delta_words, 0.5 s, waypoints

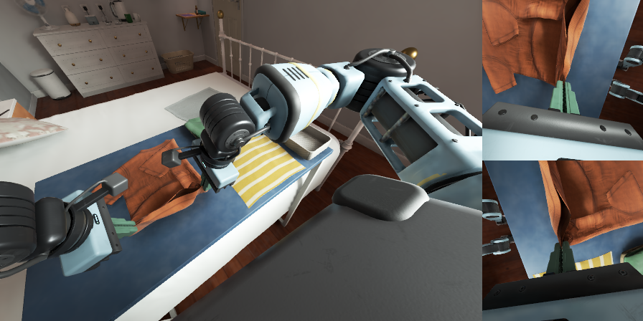R -89 351 227, -32 95 6, -57 -24 78, 3. L -239 352 117, 4 95 32, 58 24 -78, 3. Base. Head -31 49. Camera 1234, 0 75 66, 100 0 0

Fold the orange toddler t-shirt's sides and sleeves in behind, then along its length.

R right 14 down 41 near 19 tipaway 4 tipleft 3 open 1 L right 14 down 41 near 19 tipaway 4 tipleft 3 open 1 E501500
